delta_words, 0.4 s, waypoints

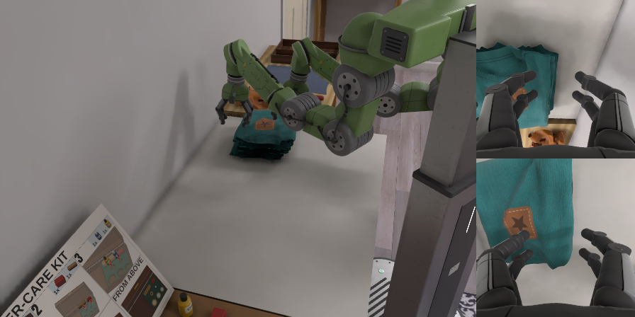R 143 790 1387, -19 98 4, 97 19 -18, 81, tips 18 -49 147, 18 48 147, -18 49 147, -18 -48 146. L -54 783 1370, -9 100 2, -98 -10 19, 60, tips 18 38 147, 18 -38 146, -18 -38 147, -18 38 147. Base. Camera 916, -3 57 82, 100 5 0

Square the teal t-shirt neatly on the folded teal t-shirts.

R right 0 tipaway 0 open 1t500500500i500500500m500500500r500500500 L right 7 down 11 away 2 tipnear 1 tipright 5 close 20t500493500i500507500m500507500r500493500 B500500500
